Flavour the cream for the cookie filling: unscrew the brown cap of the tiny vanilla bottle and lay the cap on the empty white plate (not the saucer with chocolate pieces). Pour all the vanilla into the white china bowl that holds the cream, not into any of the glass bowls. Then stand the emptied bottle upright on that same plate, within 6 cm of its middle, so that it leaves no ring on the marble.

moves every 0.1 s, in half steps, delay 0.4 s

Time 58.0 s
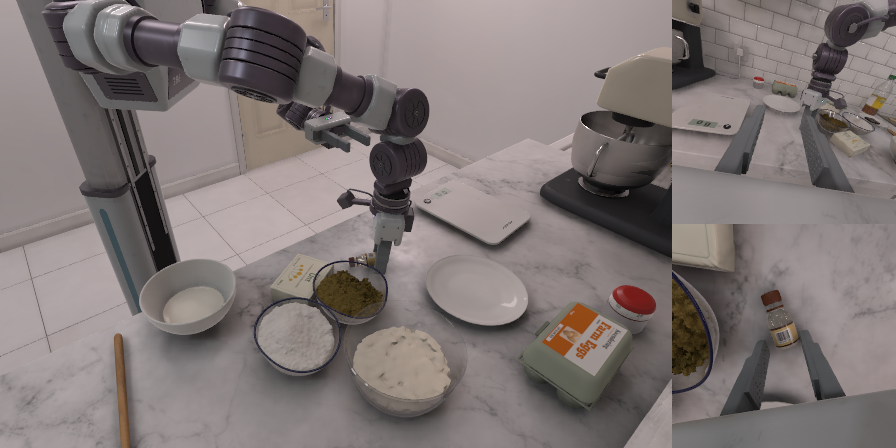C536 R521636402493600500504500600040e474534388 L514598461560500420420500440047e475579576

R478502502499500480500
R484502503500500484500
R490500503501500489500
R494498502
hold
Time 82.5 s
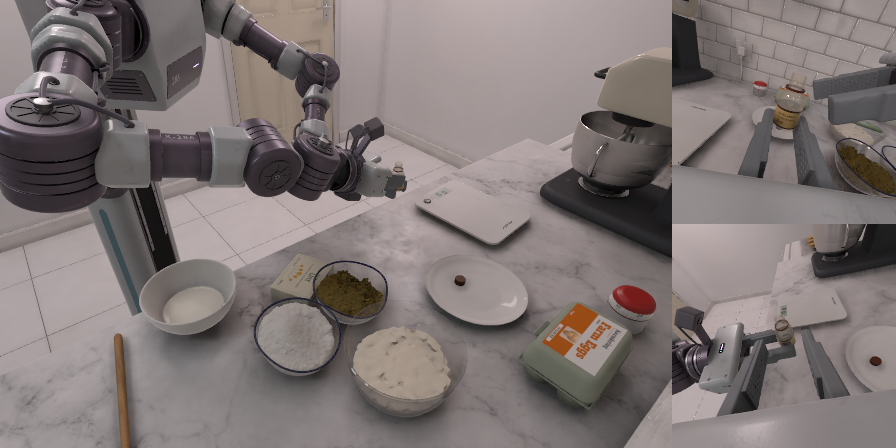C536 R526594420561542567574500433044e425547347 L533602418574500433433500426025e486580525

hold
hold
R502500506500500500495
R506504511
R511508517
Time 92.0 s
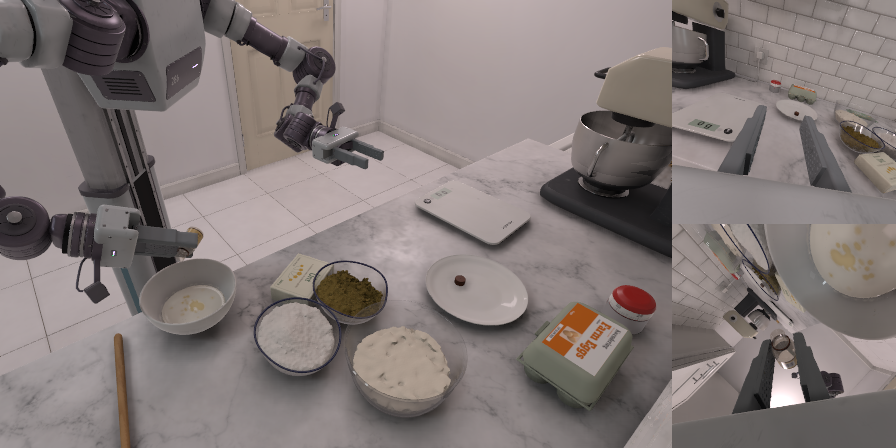C536 R447604378588536531456587523025e355521354 L523602450574500433433500426045e483582553

R598506500453508497500
R608508500459514500500
R612508499463518502500
R612508499464518503500
R615506499463518505500
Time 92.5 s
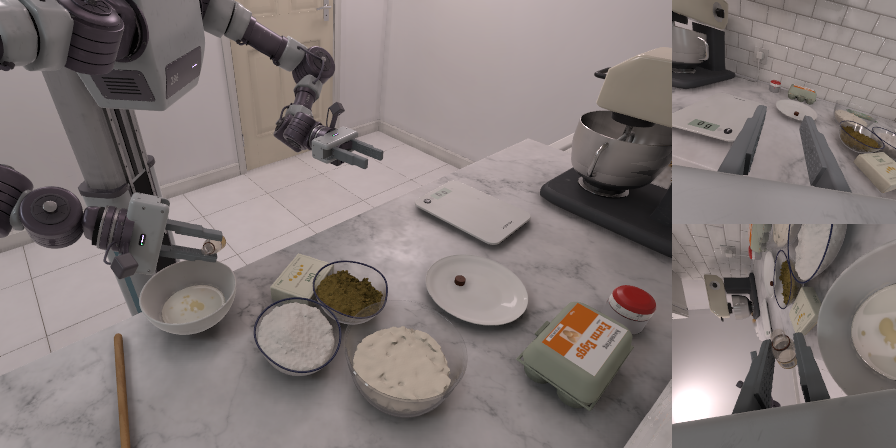C536 R459605379590540520470587461025e360525351 L523602450574500433433500426045e483582553

R612506499462518508500
R612506499462516508500
R611506500464516509500e639538516
R608506500465516511500e641522524
R604504501468516511500
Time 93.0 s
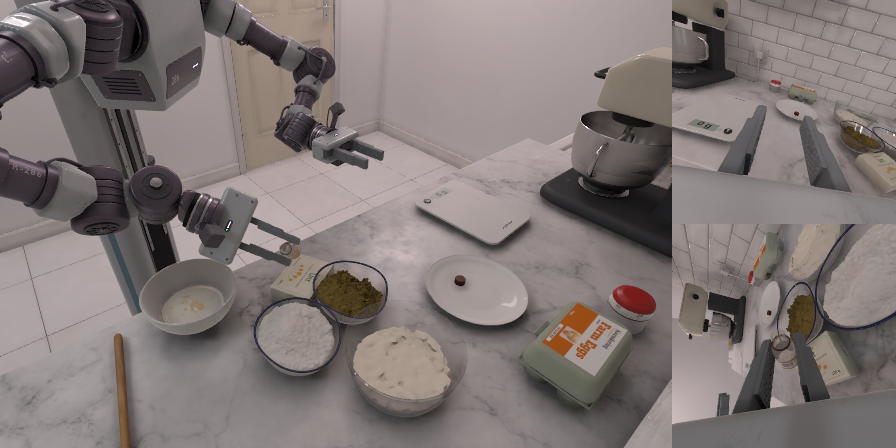C536 R489608378589544492461569439025e387541343 L523602450574500433433500426045e483582553

R594504501470514511500e607510534
R585502500472512510500e582532537
R578502498473512512500e569556544
R577504496475512513500
R586506497474514516500
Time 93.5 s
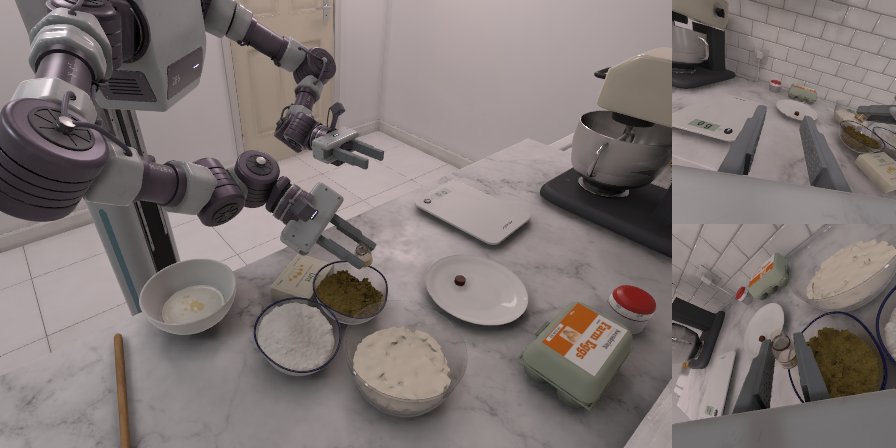C536 R519610377582546466447543427025e422550347 L523602450574500433433500426045e483583553

R594512501471514518500
R593518504474512519500
R585524506479510515500
R565532504485506510500
R547536503491502505500
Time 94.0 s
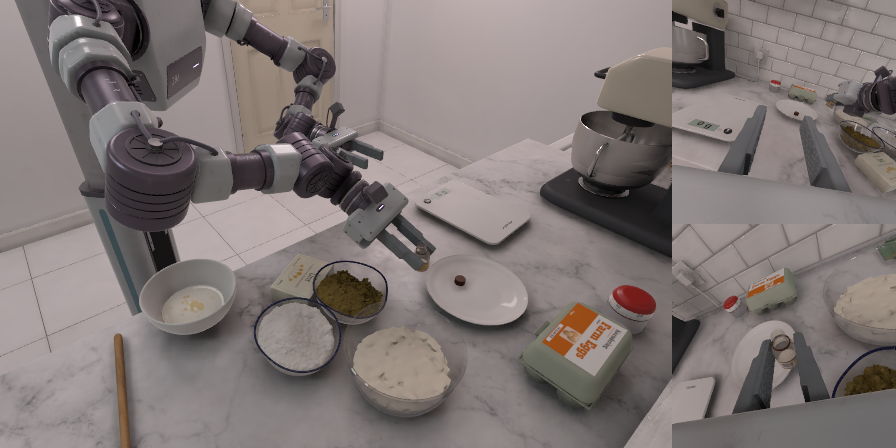C536 R542611376572544446435518426025e442562359 L523602450574500433433500426045e483582553

R530532502
R517524502
R507514502
hold
hold
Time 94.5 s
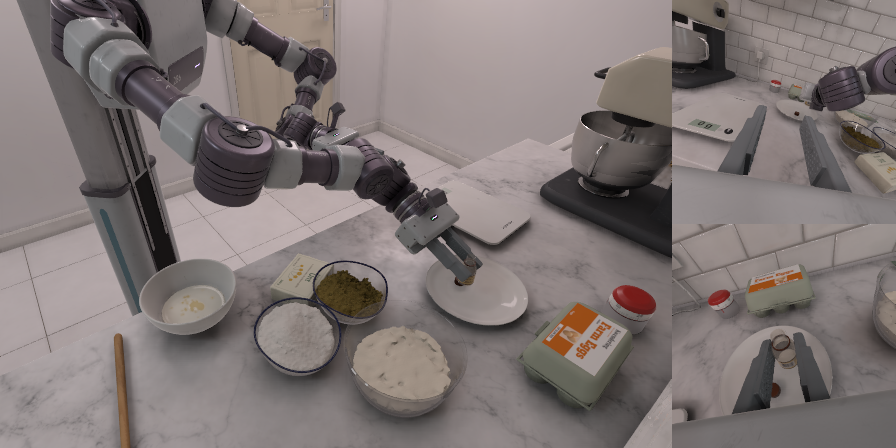C536 R561620377563542435428500430025e462566379 L523602450574500433433500426045e483583553

hold
hold
hold
hold
R497498500
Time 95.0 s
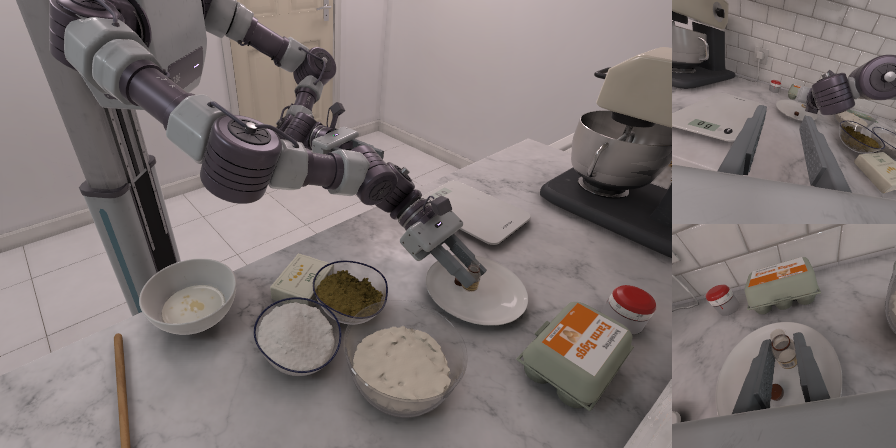C536 R562623377564542436429500430025e464566382 L523602450574500433433500426045e483583553

hold
hold
hold
R498502501
R498508501
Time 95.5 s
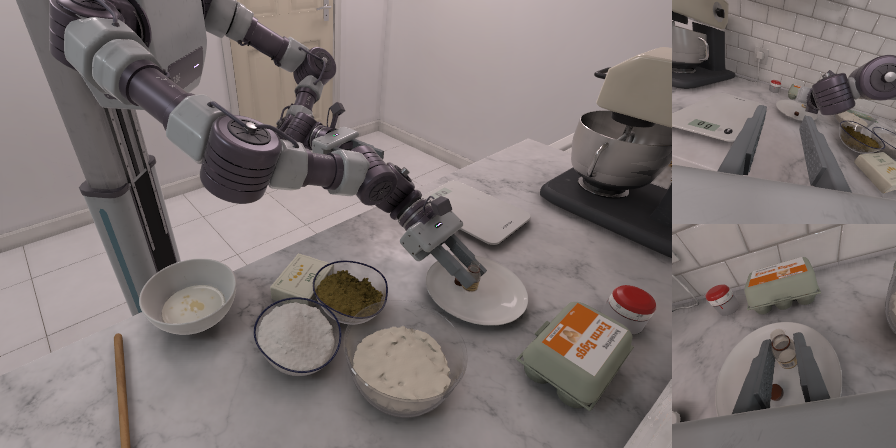C536 R562623376564542436429500430025e464566382 L523602450574500433433500426045e483582553

R497516503
R497522503
R497522503
R497520503
R497514503
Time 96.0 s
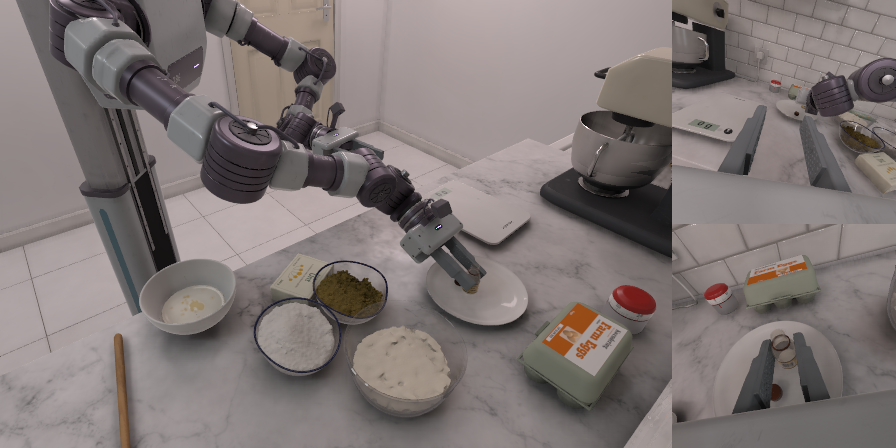C536 R562624376564542436429500430025e464567382 L523602450574500433433500426045e483582553

R497506503
hold
R498500501498500501519
hold
hold
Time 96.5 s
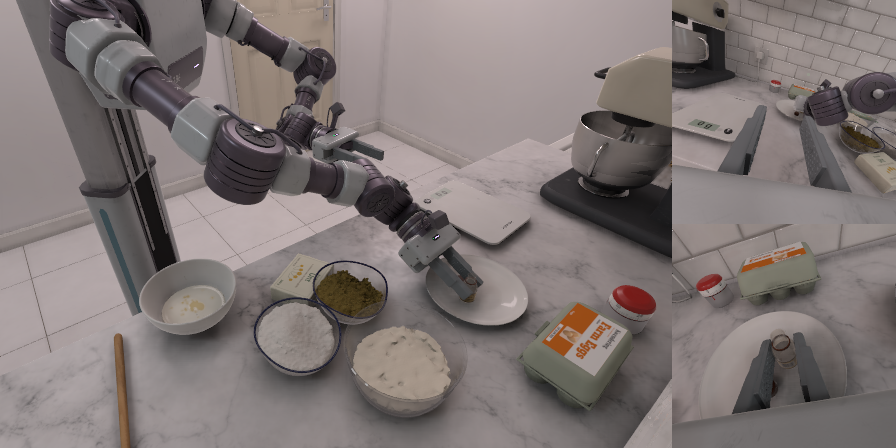C536 R562629377564542436429500430025e465569384 L523602450574500433433500426045e483582553

hold
R496496501500502500516
R493494504
R489490509
R483482517
